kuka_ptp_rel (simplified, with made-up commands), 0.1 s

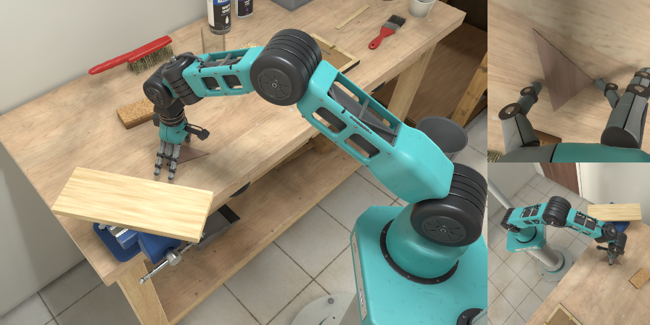R joints 23 55 71 3 55 -98, 572 -252 899, -1 -3 -100, 32 95 -4, 73, tips 0 -45 121, 19 85 110, 0 43 124, -19 85 110. Camera 378 441 1721, 3 -63 -78, -100 -4 0

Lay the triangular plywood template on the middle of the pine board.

PTP_REL {A1 -0.01, A2 0.15, A3 -0.04, A4 -0.01, A5 -0.11, A6 0.02}
GRIP(73.9)
